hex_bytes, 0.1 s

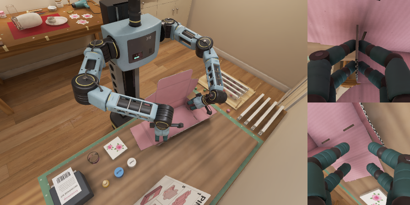R 75 668 361, 5 97 22, 1 22 -98, 25, tips 18 -21 131, 19 21 131, -19 20 131, -19 -21 131. L 278 728 596, -34 84 43, -77 1 -63, 0, tips 18 4 130, 19 -8 131, -19 -8 130, -19 4 129. Base. Camera 782, 5 77 64, 100 -6 0

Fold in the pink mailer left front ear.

7FA8697F07D986E6A5C4D800800800800800800800800800800800800800800800800800800FFE8008008008008008008008008008007F3800800800800
